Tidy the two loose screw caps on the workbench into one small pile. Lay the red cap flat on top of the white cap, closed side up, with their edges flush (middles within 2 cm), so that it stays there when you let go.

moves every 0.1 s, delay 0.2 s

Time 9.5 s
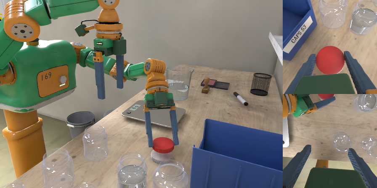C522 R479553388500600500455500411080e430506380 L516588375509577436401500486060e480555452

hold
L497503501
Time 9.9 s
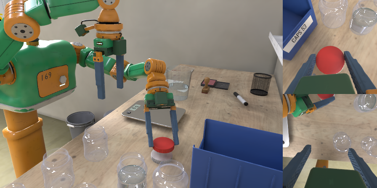C522 R479553388500600500455500411080e430506380 L516588375509577436401500486060e480555452

L497513501
L497510500
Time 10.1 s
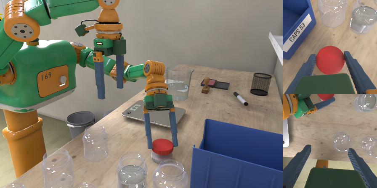C522 R479553388500600500455500411080e430506380 L515590375509577436401500486060e480556453

L498506500
hold
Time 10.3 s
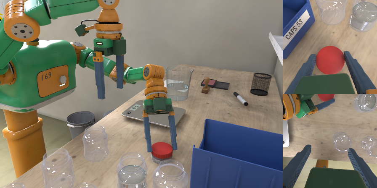C522 R479553388500600500455500411080e430506380 L515593375509577436401500486060e480558453

hold
hold
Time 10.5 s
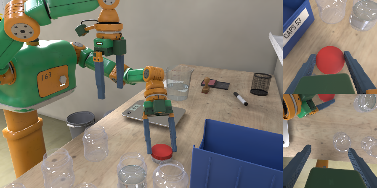C522 R479553388500600500455500411080e430506380 L515594375509577436401500486060e479558453

L498500501500501500520
hold
hold
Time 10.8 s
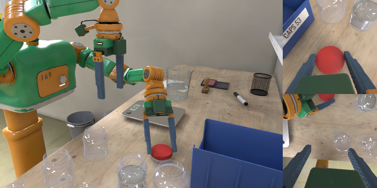C522 R479553388500600500455500411080e430506380 L515594375509577436401500486060e479558453

hold
L499499501
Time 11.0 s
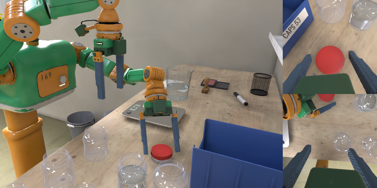C522 R479553388500600500455500411080e430506380 L515594375508577436401500487080e479558453

L498495503
L497490506
L497481511
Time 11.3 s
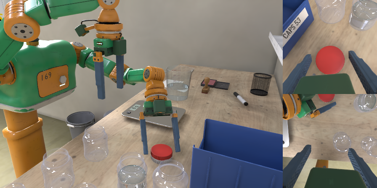C522 R479553388500600500455500411080e430506380 L515594375508577436401500487080e479558453

L497471516e508490513
L500463520e509484514
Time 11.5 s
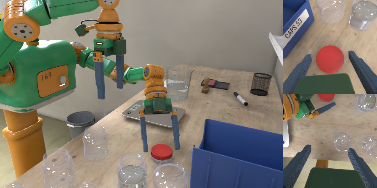C522 R479553388500600500455500411080e430506380 L515592376508577436401500487080e480558454

L503460523
L505463521
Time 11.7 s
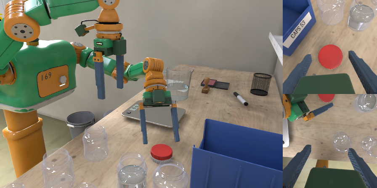C522 R479553388500600500455500411080e430506380 L514586379509576436401500487080e482556457

L505468518
L503477512
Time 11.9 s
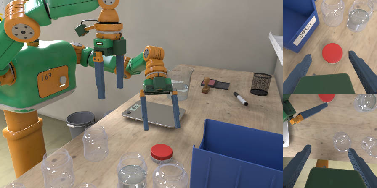C522 R479553388500600500455500411080e430506380 L515577384509576436401500487080e484553460

L501486507
L500494504
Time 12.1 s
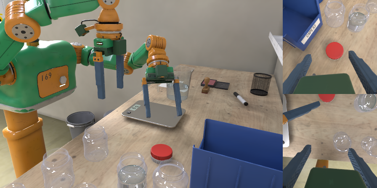C522 R479553389500600500455500411080e430506380 L517570388508576436401500487080e485549462

hold
hold
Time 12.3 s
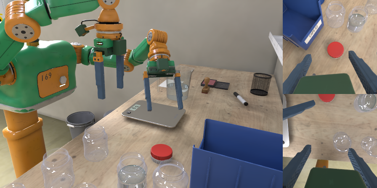C522 R479553389500600500455500411080e430506380 L518567390508577436401500487080e485547462

hold
hold
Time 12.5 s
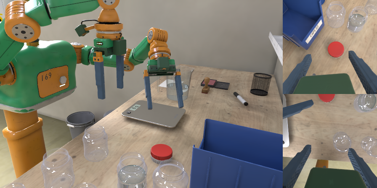C522 R479553389500600500455500411080e430506380 L518566390508577436401500487080e485546462

hold
L498500499
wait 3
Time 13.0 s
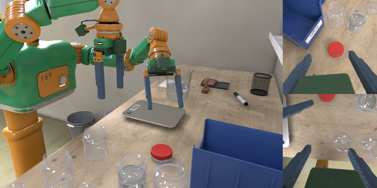C522 R479553389500600500455500411080e430506380 L518566390508577436401500487080e485546462

hold
hold
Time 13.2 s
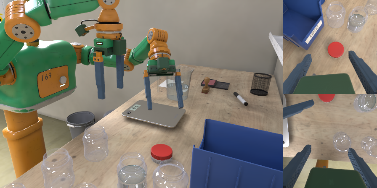C522 R479553388500600500455500411080e430506380 L518566390508577436401500487080e485546462

hold
hold
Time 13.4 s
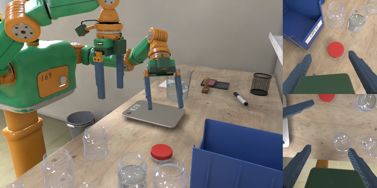C522 R479553388500600500455500411080e430506380 L518566390508577436401500487080e485546462

hold
hold
